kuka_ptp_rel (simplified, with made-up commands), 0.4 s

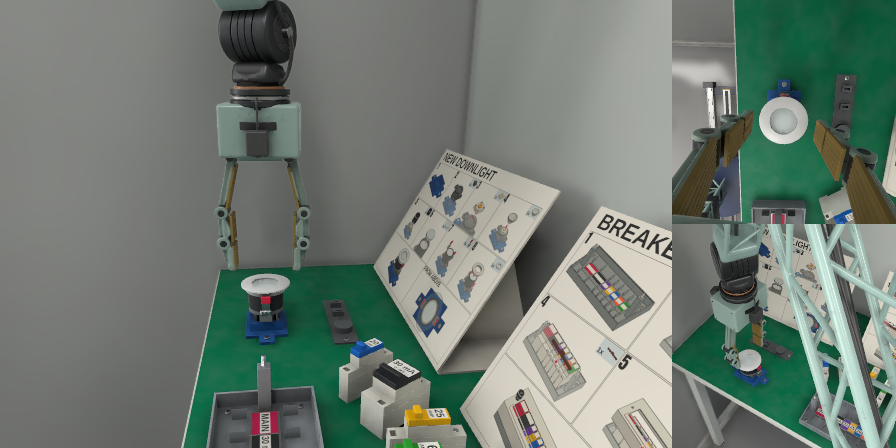R joints 35 40 112 0 27 151, 615 -407 127, 1 0 -100, -11 -99 0, 90. Torso joints 164. Base. Camera -162 -405 399, 95 -14 -27, -15 -99 1

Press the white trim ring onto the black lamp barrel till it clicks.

PTP_REL {A1 0.01, A2 -3.36, A3 -1.07, A4 -0.02, A5 4.48, A6 0.01}
